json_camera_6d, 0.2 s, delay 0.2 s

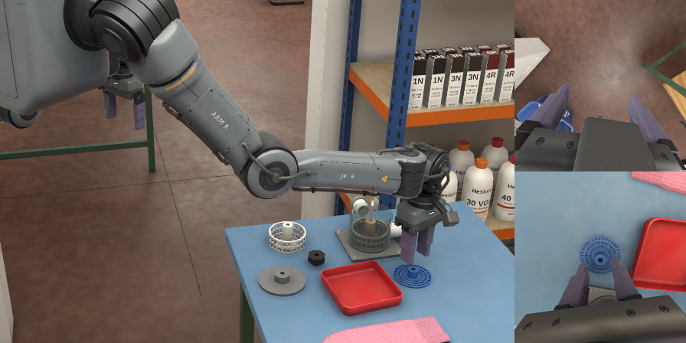R 326 167 1597, -1 88 48, -80 28 -53, 37. L -343 -137 2019, -2 87 48, 79 31 -53, 94. Base. Camera 975, 2 -87 -49
{"right": {"position": [0.326, 0.167, 1.597], "rotation": [0.599, 0.393, -0.698, -0.801, 0.281, -0.529], "gripper": 0.037}, "left": {"position": [-0.343, -0.137, 2.019], "rotation": [0.608, -0.376, 0.699, 0.794, 0.307, -0.525], "gripper": 0.094}, "base": [0.000, 0.000, 0.000]}

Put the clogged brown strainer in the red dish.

{"right": {"position": [0.301, 0.076, 1.590], "rotation": [0.599, 0.394, -0.697, -0.800, 0.279, -0.531], "gripper": 0.037}, "left": {"position": [-0.343, -0.138, 2.019], "rotation": [0.608, -0.376, 0.699, 0.794, 0.308, -0.525], "gripper": 0.094}, "base": [0.000, 0.000, 0.000]}
